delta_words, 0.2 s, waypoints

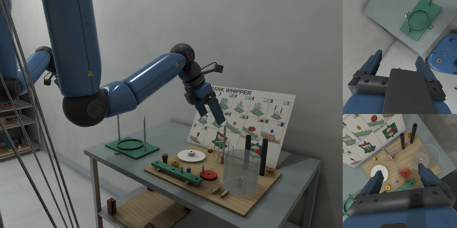R 132 224 792, 45 87 20, 41 0 -91, 94. L -413 219 1120, 55 81 19, -20 35 -92, 94. Base. Camera 453, 0 27 96, 100 0 0

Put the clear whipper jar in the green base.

R right 29 down 19 near 24 cw 7 close 40 L right 0 B500500500
